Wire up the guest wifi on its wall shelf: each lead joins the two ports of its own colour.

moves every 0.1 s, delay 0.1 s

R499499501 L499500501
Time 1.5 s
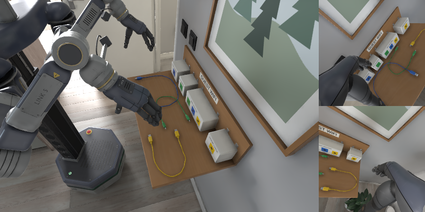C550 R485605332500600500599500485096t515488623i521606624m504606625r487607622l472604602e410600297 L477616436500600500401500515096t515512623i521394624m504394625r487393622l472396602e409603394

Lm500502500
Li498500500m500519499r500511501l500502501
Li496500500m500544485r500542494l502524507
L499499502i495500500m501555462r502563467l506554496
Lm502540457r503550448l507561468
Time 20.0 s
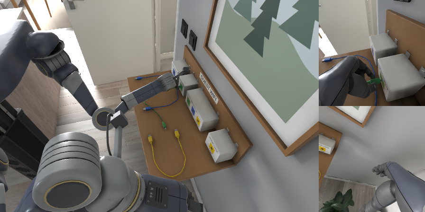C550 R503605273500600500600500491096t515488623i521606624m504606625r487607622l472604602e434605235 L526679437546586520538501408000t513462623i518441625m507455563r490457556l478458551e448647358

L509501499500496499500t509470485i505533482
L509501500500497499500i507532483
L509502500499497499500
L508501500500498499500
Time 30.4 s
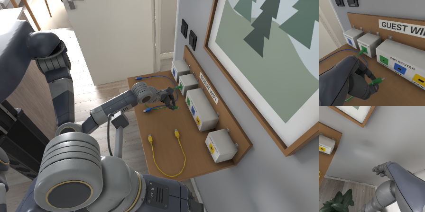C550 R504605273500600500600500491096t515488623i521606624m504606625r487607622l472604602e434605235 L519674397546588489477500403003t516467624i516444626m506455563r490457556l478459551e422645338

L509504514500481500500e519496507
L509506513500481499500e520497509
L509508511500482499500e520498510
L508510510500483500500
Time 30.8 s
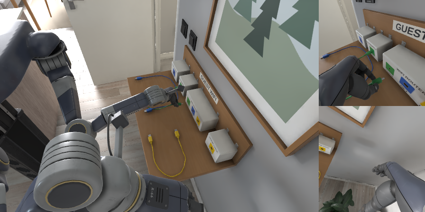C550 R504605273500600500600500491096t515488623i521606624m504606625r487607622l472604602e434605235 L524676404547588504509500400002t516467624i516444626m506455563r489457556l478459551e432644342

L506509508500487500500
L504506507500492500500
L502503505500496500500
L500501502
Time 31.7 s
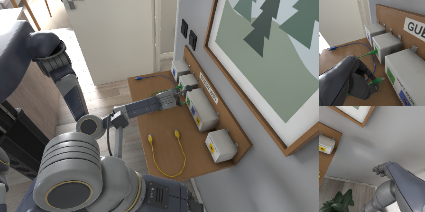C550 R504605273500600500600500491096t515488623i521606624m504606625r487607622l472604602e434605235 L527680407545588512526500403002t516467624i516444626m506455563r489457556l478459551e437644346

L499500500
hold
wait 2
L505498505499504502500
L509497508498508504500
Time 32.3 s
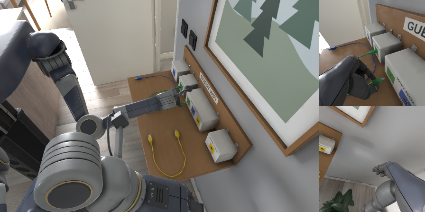C550 R504605273500600500600500491096t515488623i521606624m504606625r487607622l472604602e434605235 L527680407545589512525500403002t516467624i516444626m506455563r489457556l478459551e438643346

L509498507499507503500
L506499505
L504499503500500500500
L503499502
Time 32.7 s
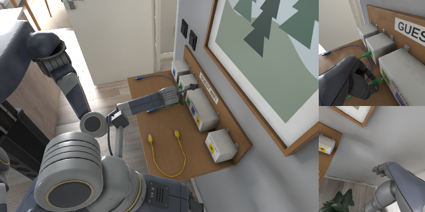C550 R504605273500600500600500491096t515488623i521606624m504606625r487607622l472604602e434605235 L531679409542590507517500401002t516467624i516444626m506455563r489457556l478459551e441642347

L502499501500499500500
L502499502500498500500
L503499502500497500500t502490498i502510497
L504499502500496500500t502488497i502512496
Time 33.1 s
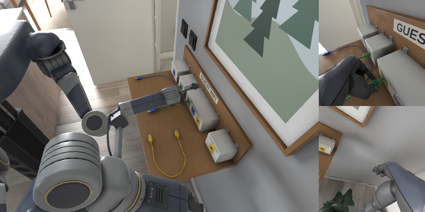C550 R503605273500600500600500491096t515488623i521606624m504606625r487607622l472604602e434605235 L532679409542590508519500402002t515467624i516444626m506455563r489457556l478459551e442642348

L504500501499495499500t503486496i502514495
L505501501499496499500t505485495i503517493
L504501501500498499500t505483494i503519492
Lt507482493i504520491
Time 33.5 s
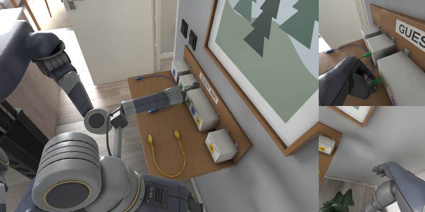C550 R503605273500600500600500491096t515488623i521606624m504606625r487607622l472604602e434605235 L533679409541590511526500403001t513465624i516444626m506455563r489457556l478459551e445640350

L503501501500500500500
hold
Lt507482494
L503501501500500499500t508478492i505523489
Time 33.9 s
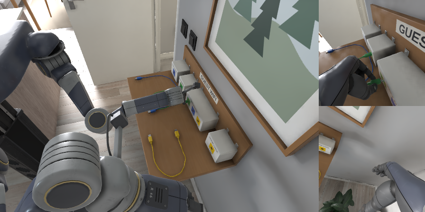C550 R503605273500600500600500491096t515488623i521606624m504606625r487607622l472604602e434605236 L533679409541591511526500404001t513465623i516444626m506455563r489457556l478459551e445640350

L505502500500498499500t509470486i507531483
L507502500500495499500t509468485i507532482
L508501500500495499500i507533482
L509501500500496499500t510469485
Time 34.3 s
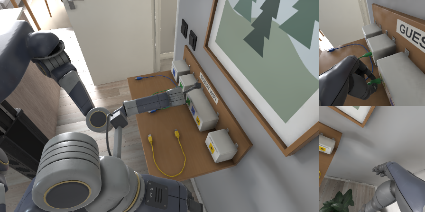C550 R503605273500600500600500491096t515488623i521606624m504606625r487607622l472604602e434605236 L533679410540591514532500405000t512464623i516444625m506455563r489457556l478459551e447640352

L510502500500497499500
L511502499500497499500
L511501498499498499500t509471486i508535480e509491505
L511500498499499499500
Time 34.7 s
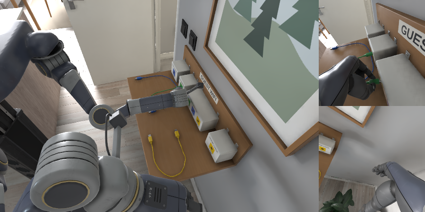C550 R503604273500600500600500491096t515488623i521606624m504606625r487607622l472604602e434605236 L534679410539591516537501407000t509462622i516443626m506455563r489457556l478459551e449639354

L510501498
L510502497
L510501496t513475489
L510500496
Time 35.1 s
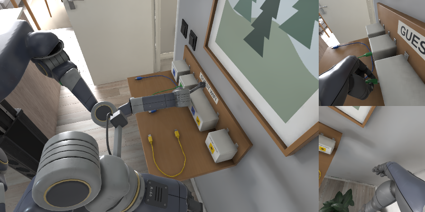C550 R503605273500600500600500492096t515488623i521606624m504606625r487607622l472604602e434605236 L536679410538591517539500408000t505459620i516442626m506455563r489457556l478459551e451637355

hold
L509501496
hold
hold
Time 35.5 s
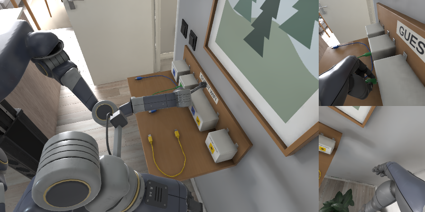C550 R503605273500600500600500491096t515488623i521606624m504606625r487607622l472604602e434605236 L536679410538591517540500408000t503458620i516441626m506455563r489457556l478459551e452636355

L509501495t515475488i508539478
L510501494t515474488i509540477
L510502493t515474487i509541476
L510503493
L510502493
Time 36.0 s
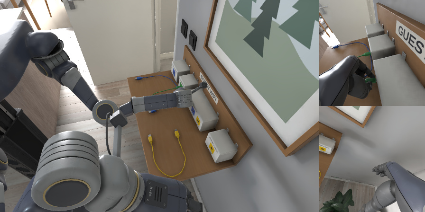C550 R503604273500600500600500491096t515488623i521606624m504606625r487607622l472604602e434605236 L537679409538591517540501408000t503455619i515439627m506455563r489457556l478459551e452636356

L510501493
L509502494
L509503495
hold
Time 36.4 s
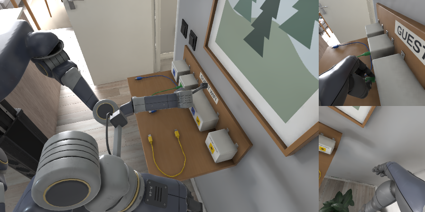C550 R503604273500600500600500491096t515488623i521606624m504606625r487607622l472604602e434605236 L537679409538591517540501408000t503452617i515437627m506455563r489457556l478459551e453636356

L508502495
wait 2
L503501498t515484494i508541480
L499500500t511489497i505531488
L500500500t503496499i501511498
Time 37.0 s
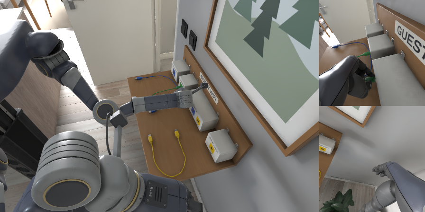C550 R503605273500600500600500491096t515488623i521606624m504606625r487607622l472604602e434605236 L537679409539591517539500408000t503454618i516438627m506455563r489457556l478459551e452637355

Lt500498498i499497500
Lt500500499i499496500
Lt500502499i499497499
Lt500504500i499497499
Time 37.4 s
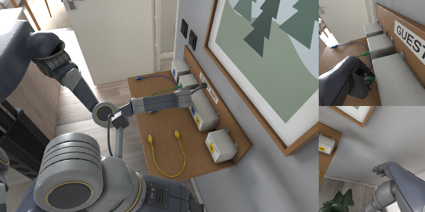C550 R504605273500600500600500491096t515488623i521606624m504606625r487607622l472604602e434605235 L538679408539590516538500407000t502454618i515433628m506455563r489457556l478459551e451637354

Lt506512504i499498498m500501505r500500503l500500503
Lt509513506i500500499m500501504r500501504l500501503
L498500501t509511505i500502499m500501507r500502507l501502506
Lt507506503i501503500r500501504l501501503
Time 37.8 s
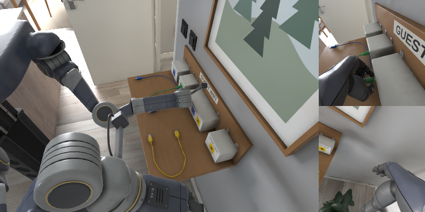C550 R504605273500600500600500491096t515488623i521606624m504606625r487607622l472604602e434605235 L538679408540590516538500407008t509467622i514431626m507456566r490458559l478459554e451637354

L498500501m500500504r500499503l500500503
L494501501501501498500i500502500m500499503r500500502l500500502
L490501501502502496500m500500502
L489500500501502496500t501501500m500500502r500500502
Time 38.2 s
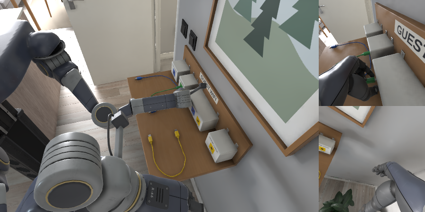C550 R504605273500600500600500491096t515488623i521606624m504606625r487607622l472604602e434605235 L537680409541590516537500407011t514471624i515434626m507456571r490458563l478460558e450638353

L490500501m500500502r500500502l501500501
L493500501
Lr500501501
L499500501l500501501
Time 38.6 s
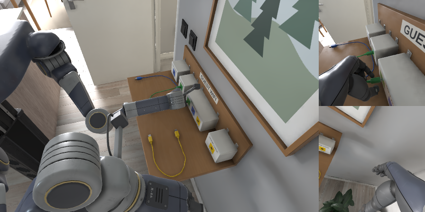C550 R503605273500600500600500491096t515488623i521606624m504606625r487607622l472604602e434605235 L533680408544588516535499406012t515472624i515434626m507456574r490459566l479460559e445641350

Lt500496500i500505500
Li500506500
Lt500496500i501506500
Lt500496500i501507500
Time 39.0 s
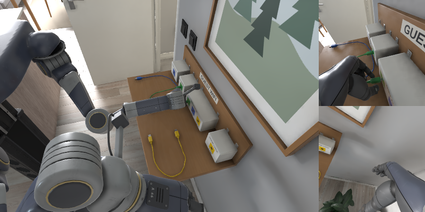C550 R504605273500600500600500491096t515488623i521606624m504606625r487607622l472604602e434605235 L533680408544588516536499407007t515469624i515438626m507456574r490460566l478461560e445641350

Lt500496500i501507500
Lt500496500i500502499
Lt501497499i501507498
Lt501489496i502514495m500500498r500500498l501499498
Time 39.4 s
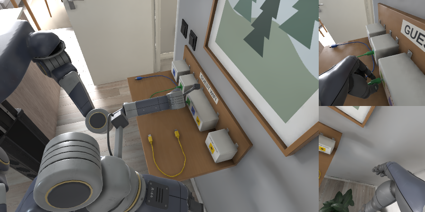C550 R504605273500600500600500491096t515488623i521606624m504606625r487607622l472604602e434605235 L533680408544588516536499407002t515466625i516442627m507456574r490460566l478461560e445641350

Lt502483494i504521492m500500497r500500497
Lt502481493i504521491m500500497l501499497
Lt502481493i503522491m500500497r500500497
Lm500500497r500500497l501500498
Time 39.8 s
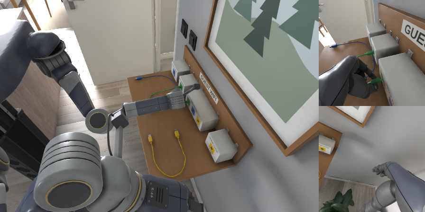C550 R504605273500600500600500491096t515488623i521606624m504606625r487607622l472604602e434605235 L533680409544588516536499407000t515465624i518443626m507456571r490460564l479460558e445641351

Lt502481493m500500497r500500497l500500498
Lm500500497r500500497l500500498
hold
L500500501500500500500t503477491i504525488m500500497r500499497l500499498
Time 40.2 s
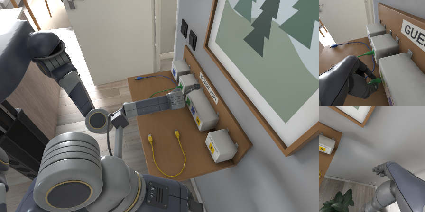C550 R504605273500600500600500491096t515488623i521606624m504606625r487607622l472604602e434605235 L533680408544588516536499407000t515465624i517444626m507456567r490460560l479460554e445641351

L502499500500498500500t505466483i506536479m500500497l500499498
L504499500500496500500t505464481i507537477r500499498l500499498
L506499500500495500500t506463481i508538477m500499498r500499498l500499498
L507499500501496499500
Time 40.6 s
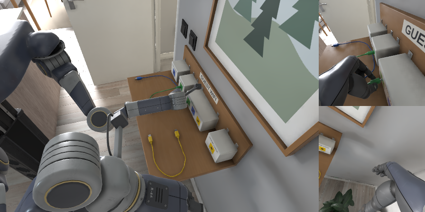C550 R503605273500600500600500491096t515488623i521606624m504606625r487607622l472604602e434605235 L534680408543589518540500408000t514464624i516444626m507456564r490459557l478459552e446640352

L508500500500497499500
L509501499500498499500r500498499
L510500499500499499500t509466482
L510499499500499499500
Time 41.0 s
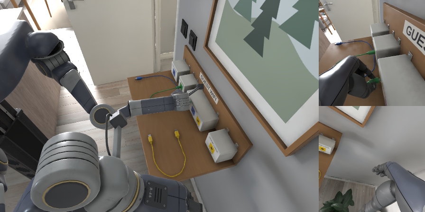C550 R503605273500600500600500491096t515488623i521606624m504606625r487607622l472604602e434605235 L535680408541589521545500411000t511461623i516441627m507455563r490457556l478458551e449639354

L510500499t511469484i509542476
L510501500t509469483
L509500499
L509499499
